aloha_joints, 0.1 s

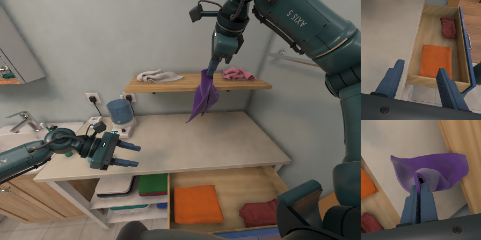R joints 118 52 -76 102 -88 104 -15, 473 -256 1319, 47 -3 -88, 80 -42 44, 3. L joints 76 48 -86 104 -50 48 -74, 425 34 1063, -12 -85 -52, -96 23 -15, 50. Torso joints 473. Base. Head -19 36. Camera 113 -28 1417, 77 -26 -58, -32 -95 0
[1.320, 0.837, -1.493, 1.811, -0.879, 0.846, -1.293, 0.46, 2.054, 0.911, -1.335, 1.788, -1.545, 1.821, -0.263, 0.03, 0.473, 0.000, 0.000, 0.000, -0.329, 0.620]

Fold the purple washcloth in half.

[1.293, 0.808, -1.471, 1.776, -0.844, 0.859, -1.332, 0.46, 2.047, 0.922, -1.328, 1.821, -1.511, 1.838, -0.352, 0.01, 0.473, 0.000, 0.000, 0.000, -0.329, 0.620]
